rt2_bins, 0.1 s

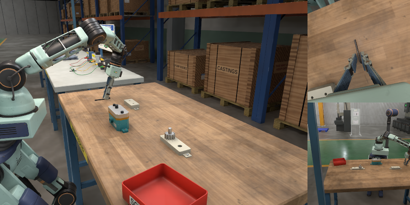R 386 381 24, -33 -8 -94, -21 98 -1, 17. Base. Camera 373 -1008 431, 20 93 -31, 98 -21 0

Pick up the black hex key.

0 128 128 127 128 128 128 224 128 128 128
